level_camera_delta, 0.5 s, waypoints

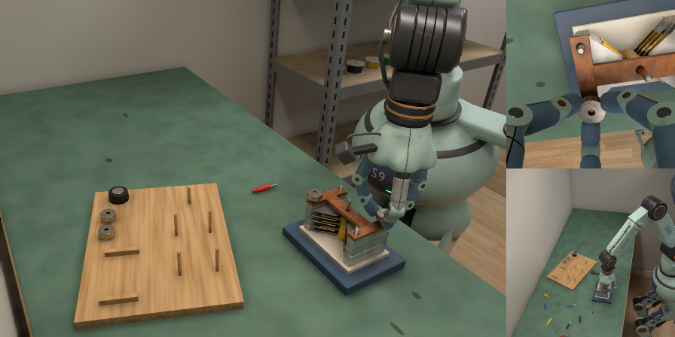R 207 397 548, 0 100 0, 13 0 99, 19, tips 0 -17 146, 16 9 146, -14 8 146. Base. Camera 497, 2 52 86, 100 -3 0

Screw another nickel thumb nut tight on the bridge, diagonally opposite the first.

R499499500500491500505t500497501i503502500m497502500 B500500500
